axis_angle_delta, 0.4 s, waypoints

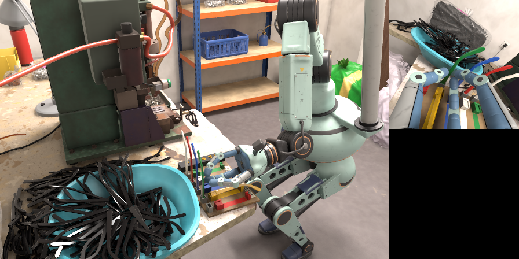R 551 315 73, 99 -1 -12, -1 -100 0, 11, tips 0 -21 147, 8 5 147, -8 5 147. Base. Camera 848 926 593, -34 -80 -49, -92 40 -3

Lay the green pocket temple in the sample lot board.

position: 1.7 -0.2 -0.2; rotation: 0.83 0.15 -0.54 0.1; gripper: 1.2; thumb: 0.0 -0.1 0.0; index: 0.0 -0.1 0.0; middle: 0.0 0.0 0.0
base: 0.0 0.0 0.0
